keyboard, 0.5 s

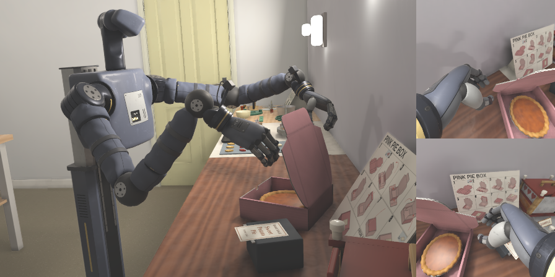R 137 264 990, 44 82 37, 71 -6 -70, 30, tips 15 24 124, 21 69 125, 4 69 125, -13 70 122, -27 72 109. L 357 254 1288, -23 82 -52, -90 2 43, 29, tips 15 -24 124, 21 -69 125, 4 -69 125, -13 -70 121, -28 -72 109. Base. Camera 1298, -1 21 98, 100 7 0

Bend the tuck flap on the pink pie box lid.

R> d13 f5 w1 i2 j1 L> a5 f13 s8 k1 q1
